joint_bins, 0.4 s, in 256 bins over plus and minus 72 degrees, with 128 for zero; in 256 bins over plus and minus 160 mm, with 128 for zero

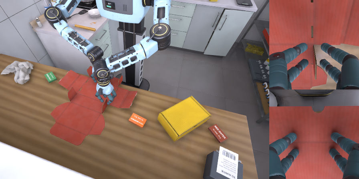R joints 69 15 -103 88 70 -72 -11, 403 -6 17, 0 0 -100, 0 100 0, 64, tips 18 -41 131, 19 40 131, -19 40 131, -19 -40 131. L joints 74 23 -97 71 77 -71 -39, 544 112 57, 7 0 -100, 1 100 0, 24, tips 19 20 131, 19 -20 131, -19 -20 131, -19 20 131. Torso joints 735. Base. Camera 911 418 730, -58 -22 -79, -37 93 1

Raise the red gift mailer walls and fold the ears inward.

128 128 128 128 128 128 128 147 129 128 128 128 129 128 128 129 128 128 128 128 128 128 128 128 128 128 128 132 128 147 129 128 116 129 128 139 124 128 117 125 128 128 128 128
